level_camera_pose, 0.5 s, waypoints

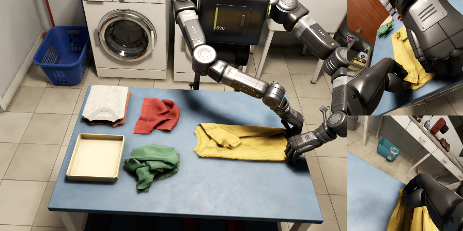R 496 1018 884, 0 100 0, 99 0 -14, 0, tips 16 53 117, 16 61 125, 4 55 122, -13 57 122, -28 59 109. L 485 1015 755, -1 100 0, 100 1 0, 7, tips 15 -34 125, 21 -56 126, 4 -55 126, -12 -55 122, -27 -56 110. Base. Camera 1034, 1 73 69, 100 -2 0
R624755471500600500599500486000t500500500i500500500m500500500r500500500l500500500 L621754439499600500600501500007t500500500i500500500m500500500r500500500l500500500 B500500500

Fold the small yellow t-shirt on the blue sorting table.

R623755471500600500599500486000t505524486i503473489m501492498r500496500l500496500 L621755439500600500600500500000t502477492i499514496m500510497r500507500l500507500
